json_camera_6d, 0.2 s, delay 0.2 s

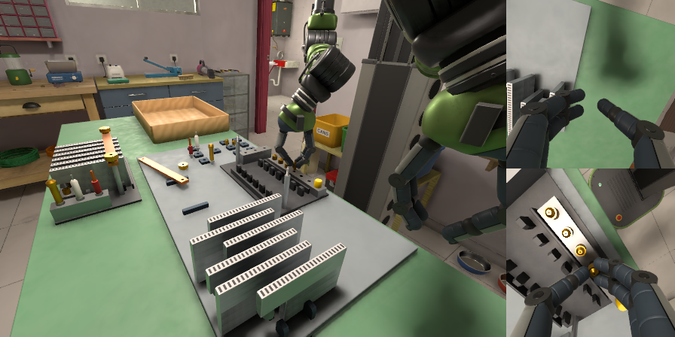R 108 -20 625, 2 88 48, 100 -4 3, 4, tips 0 -9 145, 12 12 146, -12 11 146. L 201 58 259, -2 88 47, 66 36 -65, 16, tips 0 17 145, 12 -16 146, -12 -16 146. Base. Camera 348, 2 -88 -47
{"right": {"position": [0.108, -0.020, 0.625], "rotation": [-0.041, -0.476, 0.879, 0.999, -0.037, 0.027], "gripper": 0.004, "thumb": [0.000, -0.009, 0.145], "index": [0.012, 0.012, 0.146], "middle": [-0.012, 0.011, 0.146]}, "left": {"position": [0.201, 0.058, 0.259], "rotation": [0.747, -0.302, 0.592, 0.664, 0.365, -0.652], "gripper": 0.016, "thumb": [0.000, 0.017, 0.145], "index": [0.012, -0.016, 0.146], "middle": [-0.012, -0.016, 0.146]}, "base": [0.000, 0.000, 0.000]}

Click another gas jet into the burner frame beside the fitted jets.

{"right": {"position": [0.107, -0.012, 0.630], "rotation": [-0.041, -0.474, 0.880, 0.999, -0.043, 0.024], "gripper": 0.000, "thumb": [0.000, -0.003, 0.142], "index": [0.012, 0.007, 0.144], "middle": [-0.012, 0.005, 0.144]}, "left": {"position": [0.201, 0.058, 0.260], "rotation": [0.747, -0.302, 0.592, 0.664, 0.364, -0.652], "gripper": 0.016, "thumb": [0.000, 0.017, 0.146], "index": [0.012, -0.016, 0.147], "middle": [-0.012, -0.016, 0.147]}, "base": [0.000, 0.000, 0.000]}
